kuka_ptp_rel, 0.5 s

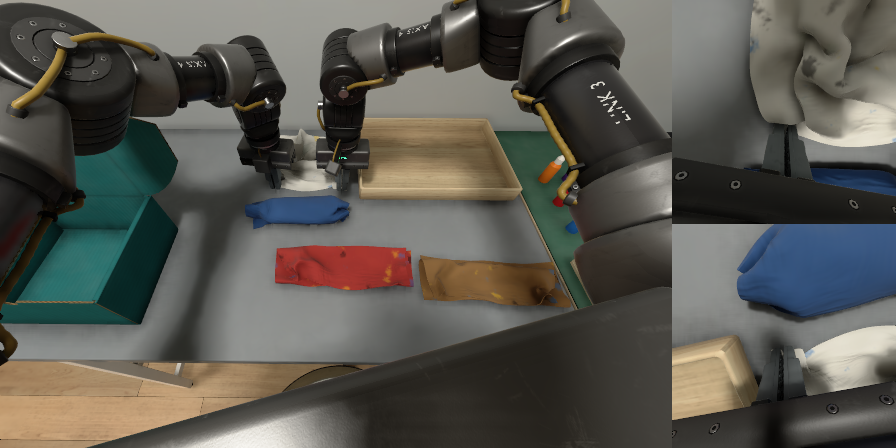R joints 103 14 -119 87 -65 14 -2, 569 -143 14, 1 0 -100, 25 97 0, 2. L joints 101 -10 -126 58 -62 29 -41, 613 12 14, 1 0 -100, -38 -93 0, 2. Torso joints 629. Base. Head -14 55. Camera 119 -17 514, 56 -14 -82, -24 -97 0

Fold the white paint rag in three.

R: PTP_REL {A1 0.02, A2 0.24, A3 -0.06, A4 0.04, A5 0.01, A6 -0.01, A7 -0.21}
R: GRIP(3.5)
L: PTP_REL {A1 0.00, A2 -0.09, A3 0.16, A4 0.16, A5 -0.07, A6 -0.14, A7 0.20}
L: GRIP(4.6)
